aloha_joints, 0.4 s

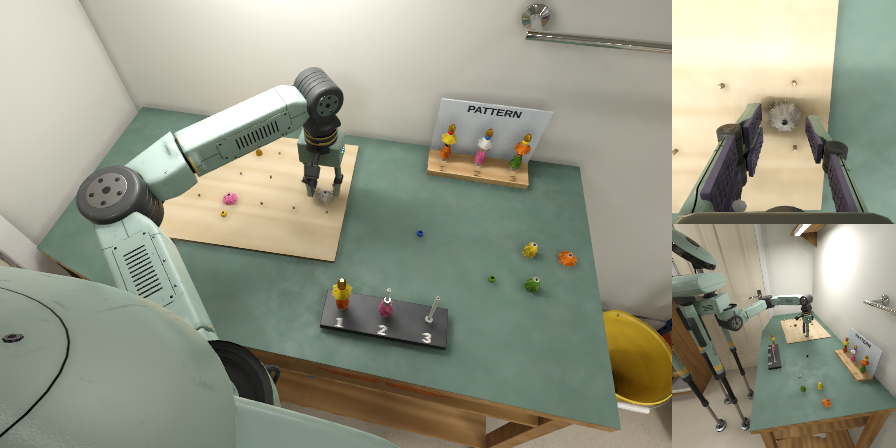R joints -52 96 83 99 83 96 132, 740 21 47, 0 0 -100, 0 -100 0, 43. Torso joints 574. Base. Camera 178 -151 738, 56 15 -82, 22 -97 -2
[-0.913, 1.672, 1.453, 1.734, 1.457, 1.669, 2.306, 0.36, 0.574, 0.000, 0.000, 0.000]

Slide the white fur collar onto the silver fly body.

[-0.915, 1.651, 1.478, 1.743, 1.481, 1.647, 2.303, 0.36, 0.574, 0.000, 0.000, 0.000]
